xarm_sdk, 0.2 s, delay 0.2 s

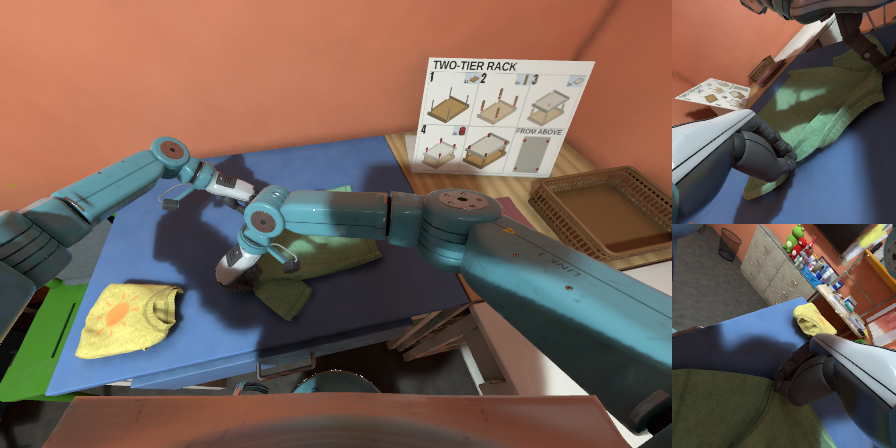R 354 189 799, 2 -4 -100, -37 93 -5, 0, tips 14 44 121, 20 54 125, 5 54 124. L 547 219 801, 1 -14 -99, -3 99 -14, 0, tips 14 -41 123, 22 -49 125, 5 -51 124. Base. Head 0 55. Camera 155 0 1315, 57 0 -82, 0 -100 0
right.set_servo_cartesian([354.1, 188.7, 799.3, -177.3, 0.0, -158.1])
right.set_gripper_position(0)
right.move_thumb(14.4, 44.4, 121.5)
right.move_index(20.2, 54.4, 124.6)
right.move_middle(4.5, 54.4, 123.8)
left.set_servo_cartesian([547.0, 219.4, 800.6, -172.2, 0.1, -178.2])
left.set_gripper_position(0)
left.move_thumb(13.8, -40.8, 123.4)
left.move_index(21.8, -49.3, 125.2)
left.move_middle(5.0, -51.0, 124.3)
base.move(0.0, 0.0, 0.0)
head.move(-0.1, 54.9)

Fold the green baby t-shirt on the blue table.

right.set_servo_cartesian([350.4, 198.2, 799.4, -177.3, 0.0, -158.1])
right.set_gripper_position(182)
right.move_thumb(15.4, 25.9, 124.8)
right.move_index(21.1, 66.5, 125.7)
right.move_middle(4.4, 66.1, 126.0)
left.set_servo_cartesian([546.1, 229.3, 799.7, -172.2, 0.1, -178.1])
left.set_gripper_position(109)
left.move_thumb(15.4, -31.3, 125.1)
left.move_index(21.4, -63.0, 125.2)
left.move_middle(4.0, -62.9, 125.6)
base.move(0.1, -0.1, 0.0)
